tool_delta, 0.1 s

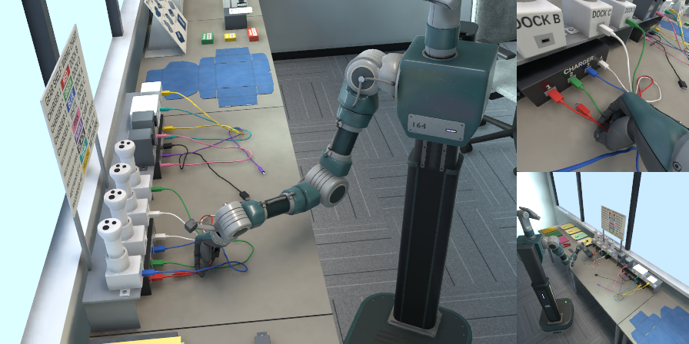R -215 1150 1214, -25 92 -29, -41 17 90, 4, tips 14 33 124, 16 60 126, 6 43 74, -10 40 66, -22 39 59. Base. Camera 1168, -3 57 82, 100 5 0

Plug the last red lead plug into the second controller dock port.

R503501500498500501506t500497500i498506499m500500500r500500499l500500500 B500500500
